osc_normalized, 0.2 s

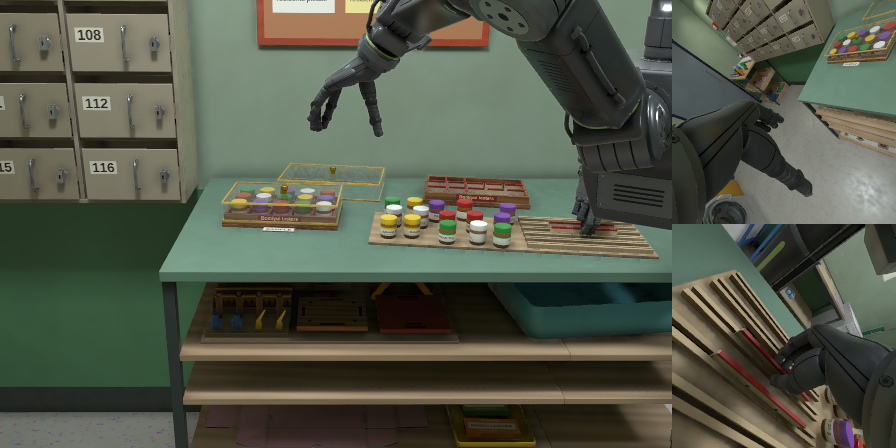R 197 -395 31, 21 9 -97, -39 92 0, 14, tips 12 26 105, 20 52 105, 5 52 105, -8 33 55, -18 33 50. L 462 235 349, 0 0 -100, -100 0 0, 81, tips 13 10 103, 18 -89 104, 3 -90 105, -11 -90 102, -24 -88 86. Base. Camera -62 1192 581, 47 -82 -34, -87 -50 1

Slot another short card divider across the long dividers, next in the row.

[0.000, 0.000, 0.000, 0.000, 0.000, 0.000, 0.75, 0.000, 0.024, 0.000, 0.000, -0.013, 0.000, 0.000, -0.022, 0.000, 0.000, 0.000, 0.000, 0.000, 0.000, 0.000, 0.000, 0.000, 0.000, 0.000, 0.000, 0.000, -1.00, 0.000, 0.000, 0.000, 0.000, 0.000, 0.000, 0.000, 0.000, 0.000, 0.000, 0.000, 0.000, 0.000, 0.000, 0.000, 0.000, 0.000, 0.000]
